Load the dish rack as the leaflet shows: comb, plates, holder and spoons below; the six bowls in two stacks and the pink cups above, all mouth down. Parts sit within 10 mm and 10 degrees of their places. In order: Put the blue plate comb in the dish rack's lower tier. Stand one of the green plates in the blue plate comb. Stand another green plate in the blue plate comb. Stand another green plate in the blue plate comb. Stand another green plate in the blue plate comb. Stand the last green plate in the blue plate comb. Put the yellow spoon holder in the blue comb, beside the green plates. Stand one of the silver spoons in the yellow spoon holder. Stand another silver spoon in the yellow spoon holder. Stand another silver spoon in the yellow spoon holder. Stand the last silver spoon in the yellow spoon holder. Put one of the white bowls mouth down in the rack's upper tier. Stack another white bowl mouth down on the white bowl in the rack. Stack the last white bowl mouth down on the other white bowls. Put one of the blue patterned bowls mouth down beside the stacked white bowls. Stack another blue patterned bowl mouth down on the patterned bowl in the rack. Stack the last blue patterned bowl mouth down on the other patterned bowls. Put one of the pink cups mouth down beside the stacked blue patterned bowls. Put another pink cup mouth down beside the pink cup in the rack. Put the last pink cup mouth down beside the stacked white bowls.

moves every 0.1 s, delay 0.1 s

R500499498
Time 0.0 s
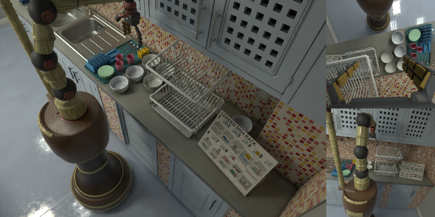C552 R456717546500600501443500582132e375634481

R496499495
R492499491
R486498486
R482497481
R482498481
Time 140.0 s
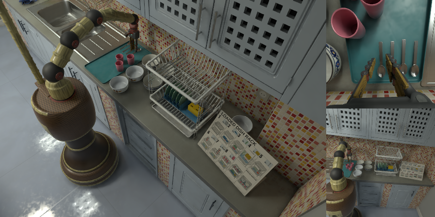C552 R434839683494600493429501571034e384723610

hold
hold
hold
R500498498
R501498497
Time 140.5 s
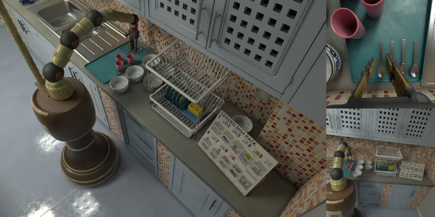C552 R434839683494600493429500571034e384723610

hold
hold
R500499498
hold
R501500500500500500487
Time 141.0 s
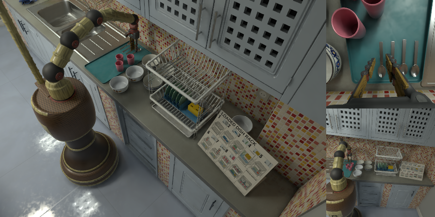C552 R435839682494600494429500571034e384723610

R503505503501501500500
R505510505
R504512504500501500500
R503511502
R500509500
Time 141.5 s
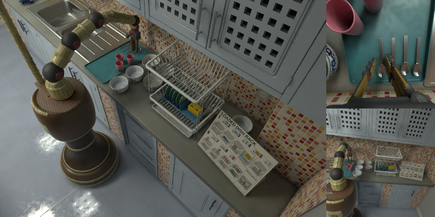C552 R437844685494600494430500572026e386728612

R500506499
R499502498
hold
hold
R500501498500500500479
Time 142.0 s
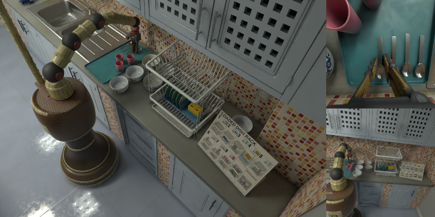C552 R437846685494600494430500572021e386730612

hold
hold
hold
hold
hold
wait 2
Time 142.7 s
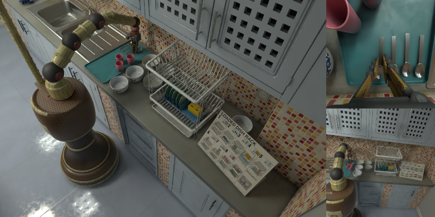C552 R437847685494600494430500572013e386730612

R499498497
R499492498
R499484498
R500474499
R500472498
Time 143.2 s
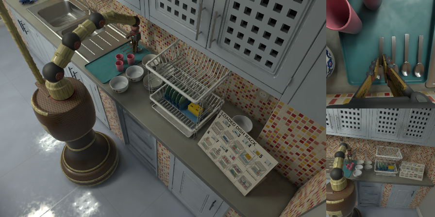C552 R437844685494600494431500572013e386728612

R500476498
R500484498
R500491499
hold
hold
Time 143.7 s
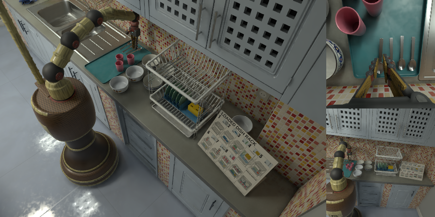C552 R437835685494600494430500572013e385723610

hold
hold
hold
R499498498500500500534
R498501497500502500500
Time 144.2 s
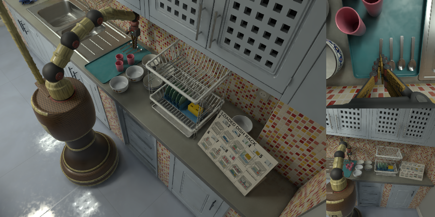C552 R437835685494600494430500572000e385723610

R497503495500504500500
R497504494500505500500
R497503495501505500500
R497504495501505500500
R497504495500505500500
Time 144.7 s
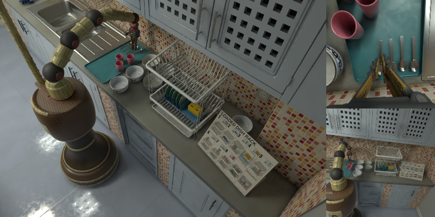C552 R436837683493600495436500577012e385722610

hold
R499499498
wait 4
R500498498
hold
hold
hold
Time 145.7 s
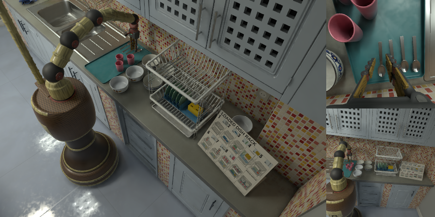C552 R435838683493600495439500579034e385722609

R503506501500500500487
R506514504500499500500
R506517504
R504513502
R501510499
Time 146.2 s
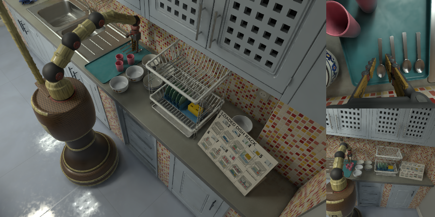C552 R437844685493600494438500578028e386728611

R499508498
R499504498
hold
hold
R499503498499500500479
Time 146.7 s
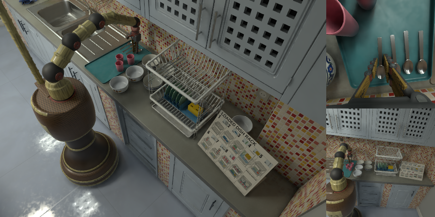C552 R437846685493600495438500578021e387730612

hold
hold
hold
R500503497
hold
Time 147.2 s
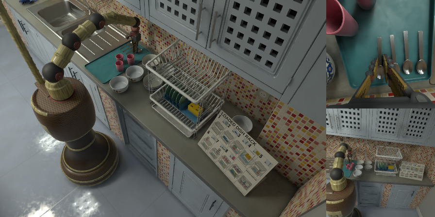C552 R437847685493600495438500578014e387730612

hold
hold
hold
hold
R500496496
R500488496
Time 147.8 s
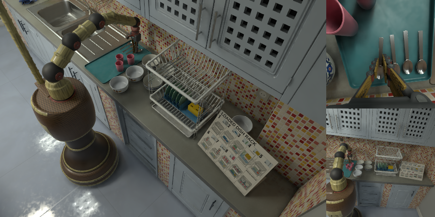C552 R437847685493600495438500578013e387730612

R500477498
R499470499
R498473498
R499481498
R501489499
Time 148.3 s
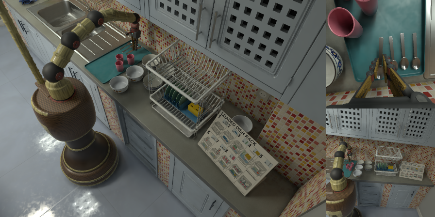C552 R437837684494600495438500578013e385724610

hold
hold
hold
R499490488503503501500
R500482476506505502500
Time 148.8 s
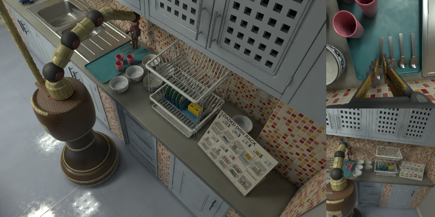C552 R438835685493600494438500578013e385723610

R501473463509507503500
R501470454510509503500
R501470450510509503500
R501473449509507501500
R500477448507505500500
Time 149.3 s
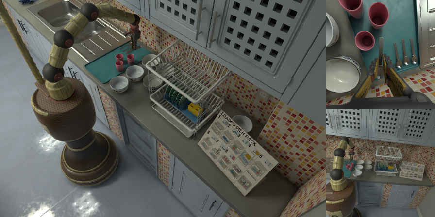C552 R438823666490599511449485585013e384700591

R499480447507504499500
R499482446507503498500
R500483445507502496500
R500485444507501495500
R499488444506500495500
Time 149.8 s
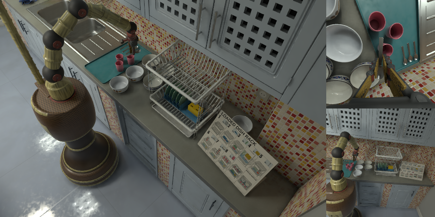C552 R438813638495596527454474585013e376682568

R499490444506500494500
R499491445506500493500
R500492444506499493500
R500492444506498493500
R501493444507498492500
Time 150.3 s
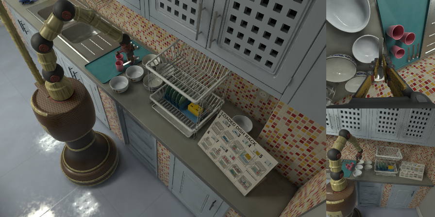C552 R438809608506592539451469581013e365673548

R501494444507498492500
R502495444506498491500
R504495445506499491500
R505496445507499491500
R507496445507499490500
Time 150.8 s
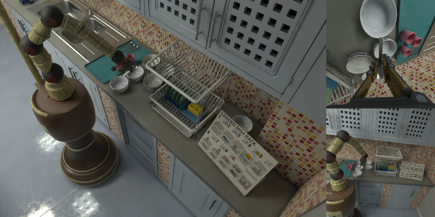C552 R440806578519584551443466575013e355673533

R510497445507499489500
R512496446506499489500
R516497447506500489500
R520496449507501489500
R525497451507501489500
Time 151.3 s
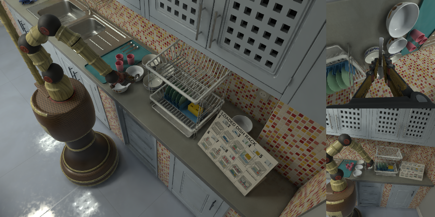C552 R446804549533571562436468570013e355679522

R530496454506502489500
R536496458505503489500
R540496462505503489500
R544495467504503489500
R547495471503504489500
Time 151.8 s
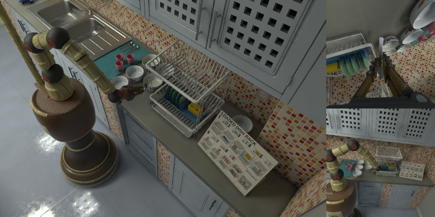C552 R464803525547556569432473568013e367689508

R549495475502504490500
R550495479501503490500
R552495481500503490500
R553495482500502490500
R553495484500502491500
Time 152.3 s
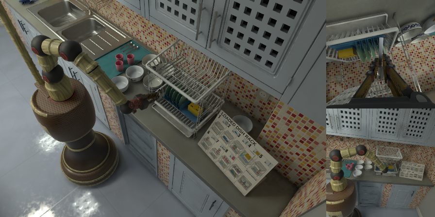C552 R490802512559544568431483570013e381701499

R553495485500502491500e532527488
R554495486499501491500e533527489
R554495486499501491500
R554495486499501492500
R554495486498500492500
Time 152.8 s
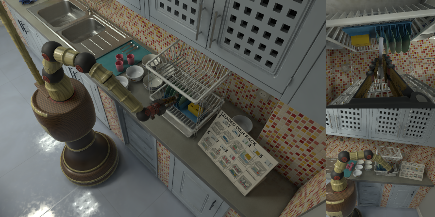C552 R519800503565534568430494571013e398715493

R554494487498500491500
R552495490499500492500
R546499498499500493500
R539502508499500495500
R532506519
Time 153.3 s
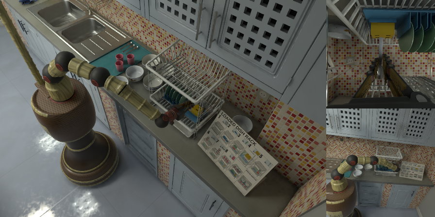C552 R547799496568527568428505569013e413736488

R527507526
R521507525
R515504519
R507501511
R501499505
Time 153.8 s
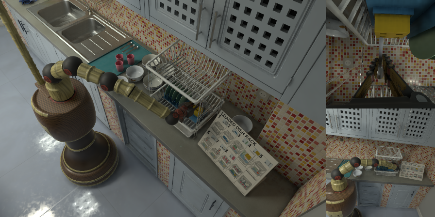C552 R561804505568526568428507569013e421747492

hold
hold
hold
hold
R498498502
